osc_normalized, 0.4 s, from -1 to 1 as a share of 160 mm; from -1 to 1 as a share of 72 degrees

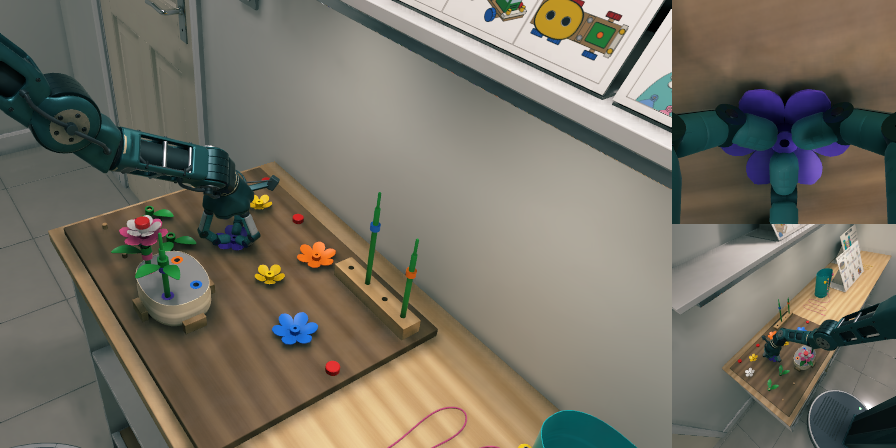R 571 47 822, 10 1 -99, -67 -74 -8, 13, tips 0 -14 135, 13 7 135, -13 8 135. Base. Camera 119 -850 1634, 49 62 -61, 82 -57 7

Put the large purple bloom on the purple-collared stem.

[-0.006, 0.003, 0.055, 0.000, 0.000, 0.000, 1.00, 0.000, 0.022, -0.012, -0.026, -0.013, -0.021, 0.026, -0.019, -0.024, 0.000, 0.000, 0.000]
